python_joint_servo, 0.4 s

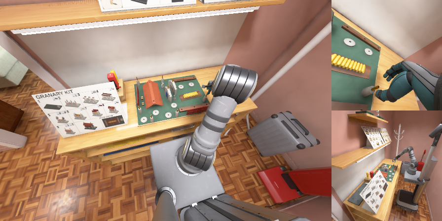R joints 37 24 -4 110 46 13 -55, 448 -292 122, 0 0 -100, 88 -47 0, 35, tips 13 15 104, 18 63 106, 4 63 105. Torso joints 578. Base. Head -15 58. Camera 6 140 716, 51 -14 -85, -26 -97 0
arm.servo_j([0.650, 0.427, -0.078, 1.923, 0.802, 0.227, -0.952])
arm.gripper.move(0.035)
arm.move_thumb(0.013, 0.015, 0.104)
arm.move_index(0.018, 0.063, 0.106)
arm.move_middle(0.004, 0.063, 0.105)
torso.move(0.578)
base.move(0.000, 0.000, 0.000)
head.move(-0.261, 1.011)

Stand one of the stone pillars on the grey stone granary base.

arm.servo_j([0.687, 0.454, -0.033, 1.925, 0.834, 0.190, -0.988])
arm.move_thumb(0.013, 0.015, 0.105)
arm.move_middle(0.004, 0.062, 0.105)
